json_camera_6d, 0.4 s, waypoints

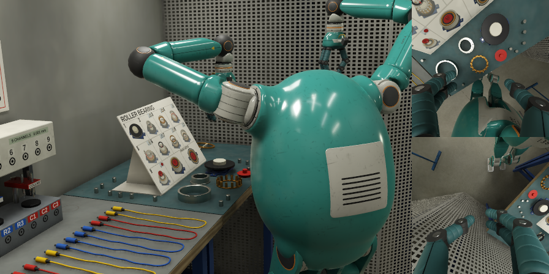R 470 -238 1819, 4 97 25, -95 11 -28, 19, tips 0 -19 145, 12 17 146, -12 17 146. L 64 -78 1709, 3 97 23, 86 -14 49, 86, tips 0 53 146, 12 -51 147, -12 -51 147. Base. Camera 577, -3 -97 -24
{"right": {"position": [0.470, -0.238, 1.819], "rotation": [0.302, 0.226, -0.926, -0.953, 0.108, -0.285], "gripper": 0.019, "thumb": [0.000, -0.019, 0.145], "index": [0.012, 0.017, 0.146], "middle": [-0.012, 0.017, 0.146]}, "left": {"position": [0.064, -0.078, 1.709], "rotation": [-0.511, -0.187, 0.839, 0.859, -0.145, 0.491], "gripper": 0.086, "thumb": [0.000, 0.053, 0.146], "index": [0.012, -0.051, 0.147], "middle": [-0.012, -0.051, 0.147]}, "base": [0.000, 0.000, 0.000]}

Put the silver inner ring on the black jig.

{"right": {"position": [0.470, -0.238, 1.819], "rotation": [0.302, 0.226, -0.926, -0.953, 0.108, -0.285], "gripper": 0.019, "thumb": [0.000, -0.019, 0.145], "index": [0.012, 0.018, 0.147], "middle": [-0.012, 0.018, 0.147]}, "left": {"position": [0.022, 0.004, 1.736], "rotation": [-0.580, -0.180, 0.795, 0.814, -0.161, 0.558], "gripper": 0.064, "thumb": [0.000, 0.036, 0.145], "index": [0.012, -0.037, 0.146], "middle": [-0.012, -0.037, 0.146]}, "base": [0.000, 0.000, 0.000]}
